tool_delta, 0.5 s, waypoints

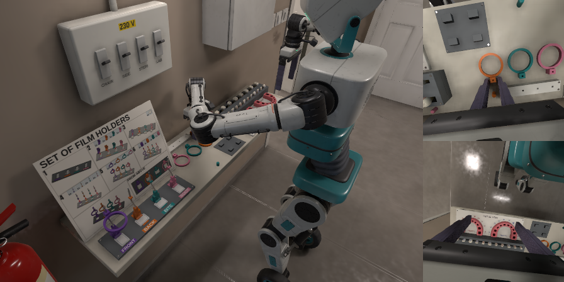R 347 573 1148, 0 100 0, -59 0 -81, 128. L -54 778 1000, -1 100 0, -60 0 -80, 25. Base. Camera 795, 1 63 78, 100 -2 0

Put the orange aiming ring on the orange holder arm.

R500500499 L500500502500499500475 B499500500
